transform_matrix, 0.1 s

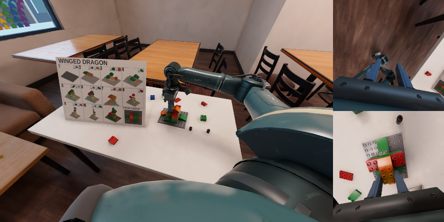R 501 -302 82, 0 0 -100, -68 73 0, 30. L 306 338 246, 0 0 -100, 82 -58 0, 40. Base. Head -30 44. Camera 99 -41 505, 63 -36 -69, -50 -87 0
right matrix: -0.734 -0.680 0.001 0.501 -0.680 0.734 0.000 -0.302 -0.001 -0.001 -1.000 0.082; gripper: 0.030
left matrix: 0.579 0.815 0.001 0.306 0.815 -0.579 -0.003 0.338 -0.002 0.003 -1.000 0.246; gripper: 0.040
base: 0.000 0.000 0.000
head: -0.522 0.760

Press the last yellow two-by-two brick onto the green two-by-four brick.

right matrix: -0.734 -0.680 0.001 0.501 -0.680 0.734 0.000 -0.302 -0.001 -0.001 -1.000 0.081; gripper: 0.040
left matrix: 0.579 0.815 0.000 0.307 0.815 -0.579 -0.002 0.337 -0.002 0.001 -1.000 0.246
head: -0.521 0.760
